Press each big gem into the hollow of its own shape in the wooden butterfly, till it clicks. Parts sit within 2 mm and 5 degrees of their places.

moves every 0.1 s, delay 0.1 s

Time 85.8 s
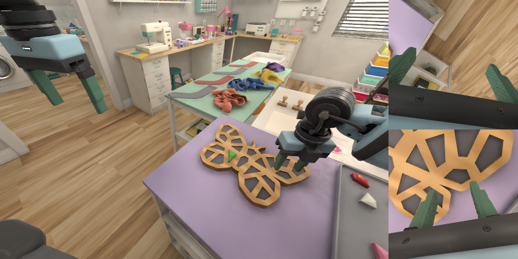C540 R576595315500600501600500493051e622546253 L441540319501600501404500527110e381495270 E516540

R556501465499494500500e530497451
R555500465499494500500e526497449
R555499465500494500500e522496448
R555501464500494500500
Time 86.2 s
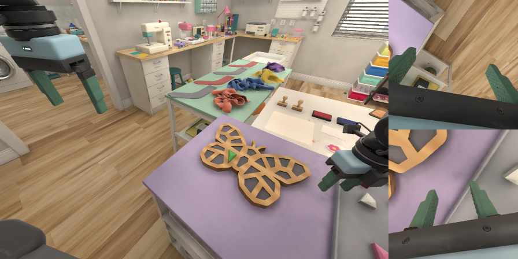C540 R600595300500600500600500503051e635546231 L441540319501600501404500527110e381495270 E516540

R555500465500494500500
R555500465499493500500
R555500465499493500500
R555500465500494500500
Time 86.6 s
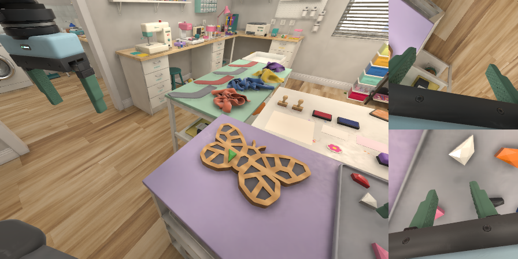C540 R625595284500600500599500513051e642544209 L441540319500600501404500527110e381495270 E516540

R555501465500494500500
R553502466500494500500
R548503470500495499500
R539504475500496499500
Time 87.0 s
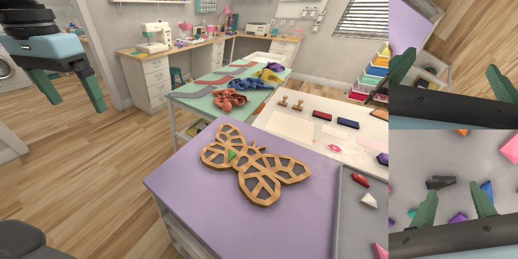C540 R649595268499600500598501522051e642544192 L441540319500600501404500527110e381495270 E516540

R526505483500497500500
R515505491500498500500
R507504496
R502503499
